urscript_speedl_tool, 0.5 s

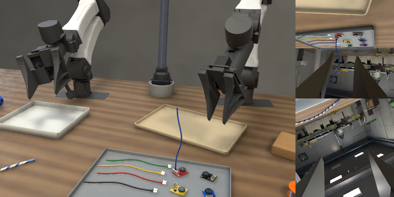R -286 262 711, -2 22 -98, 98 -20 -6, 75. L 166 283 598, -47 66 -59, 73 -9 -68, 37. Camera 1229, 0 36 93, 100 0 0

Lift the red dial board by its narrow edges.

speedl(in_tool([0.000, 0.000, 0.000, 0.00, 0.00, 0.00]), a=5) # right
rq_move(0) # right
speedl(in_tool([-0.061, -0.004, 0.168, 0.34, 0.15, 0.12]), a=5) # left
rq_move(129) # left
